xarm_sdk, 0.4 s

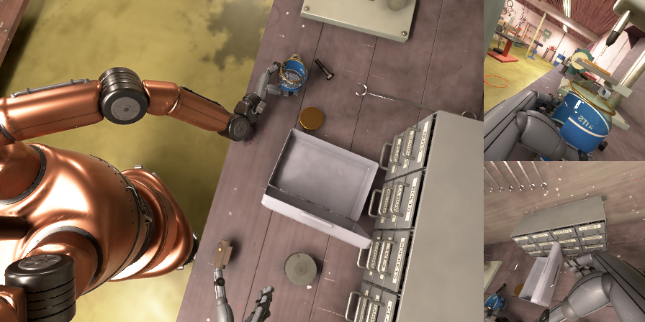R 342 -362 383, 63 64 -44, 48 -77 -42, 81, tips 13 -10 103, 18 89 104, 3 90 105, -11 90 102. L 734 -26 54, 91 -38 -16, -38 -92 0, 73, tips 12 5 104, 17 -81 106, 3 -80 106, -11 -81 102. Camera 389 -297 1015, 10 16 -98, 82 -57 -1
right.set_servo_cartesian([341.9, -362.0, 382.8, -135.9, -52.3, -5.3])
right.set_gripper_position(850)
right.move_thumb(12.5, -10.3, 103.3)
right.move_index(17.8, 89.0, 104.3)
right.move_middle(3.3, 89.6, 105.3)
right.move_ring(-10.6, 89.9, 102.2)
left.set_servo_cartesian([734.3, -25.6, 54.4, 178.7, -80.5, -21.3])
left.set_gripper_position(771)
left.move_thumb(11.6, 5.3, 104.4)
left.move_index(16.7, -80.5, 105.7)
left.move_middle(2.7, -80.2, 105.6)
left.move_ring(-11.2, -81.2, 102.1)

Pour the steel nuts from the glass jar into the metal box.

right.set_servo_cartesian([340.8, -362.0, 383.2, -136.0, -52.4, -5.2])
left.set_servo_cartesian([722.1, -51.7, 96.1, 203.1, -72.2, -52.2])
left.set_gripper_position(614)
left.move_thumb(13.3, -28.5, 105.5)
left.move_index(16.6, -60.0, 106.9)
left.move_middle(3.3, -70.7, 105.3)
left.move_ring(-10.6, -74.9, 102.7)
